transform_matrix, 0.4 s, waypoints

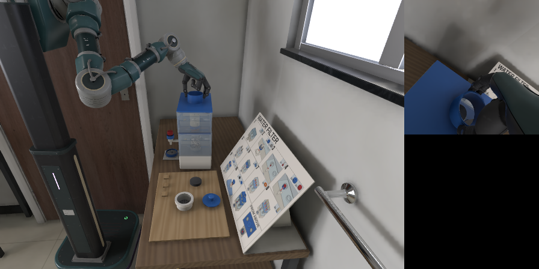R 73 -555 310, -1 4 -100, 0 -100 -4, 58, tips 15 13 124, 24 85 125, 6 86 125, -10 43 56, -22 42 51. Base. Camera -847 -606 628, 87 2 -49, 2 -100 0
matrix: 1.000 0.004 -0.008 0.073 0.005 -0.999 0.037 -0.555 -0.008 -0.037 -0.999 0.310; gripper: 0.058; thumb: 0.015 0.013 0.124; index: 0.024 0.085 0.125; middle: 0.006 0.086 0.125; ring: -0.010 0.043 0.056; little: -0.022 0.042 0.051
base: 0.000 0.000 0.000

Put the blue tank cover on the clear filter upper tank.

matrix: 1.000 0.005 -0.005 0.073 0.005 -1.000 0.030 -0.555 -0.005 -0.030 -1.000 0.306; gripper: 0.043; thumb: 0.017 0.042 0.118; index: 0.022 0.074 0.124; middle: 0.007 0.071 0.122; ring: -0.010 0.044 0.055; little: -0.021 0.041 0.051
